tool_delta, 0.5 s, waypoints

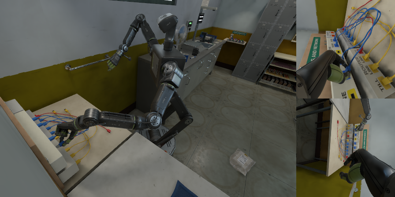R -296 516 1095, -68 73 -6, 10 1 -100, 13, tips 15 27 125, 15 67 125, 6 44 74, -10 40 66, -22 39 59. L -368 599 399, -41 74 -53, 78 -1 -62, 3, tips 17 -35 123, 16 -60 125, 7 -46 62, -10 -44 55, -22 -42 50. Base. Camera 763, 5 59 80, 100 -9 0

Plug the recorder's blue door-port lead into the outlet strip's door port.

R500499500500500500499t500500500i500499500m500500500r500500500l500500500 L491501508500500500497t499488496i502513496m500500500r500500500l500500501 B500500500
